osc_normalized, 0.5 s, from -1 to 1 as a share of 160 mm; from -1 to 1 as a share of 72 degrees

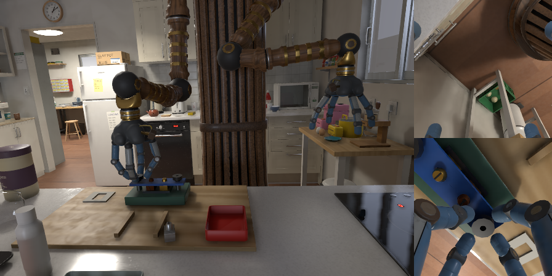R 531 -354 948, -1 0 -100, 5 -100 0, 38, tips 0 -29 179, 29 0 179, 0 29 178, -29 0 178. L 338 381 1044, 0 0 -100, 0 -100 0, 195, tips 0 110 179, 110 0 179, 0 -110 179, -110 0 179. Camera 1289 -91 1231, -97 -4 -22, -3 100 -5

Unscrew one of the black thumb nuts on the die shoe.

[0.001, 0.001, -0.013, -0.004, 0.000, -0.696, 0.68, 0.000, 0.026, 0.000, -0.026, 0.000, 0.000, 0.000, -0.026, 0.000, 0.026, 0.000, 0.000, 0.000, 0.000, 0.000, 0.000, 0.000, 0.000, -1.00, 0.000, 0.000, 0.000, 0.000, 0.000, 0.000, 0.000, 0.000, 0.000, 0.000, 0.000, 0.000]
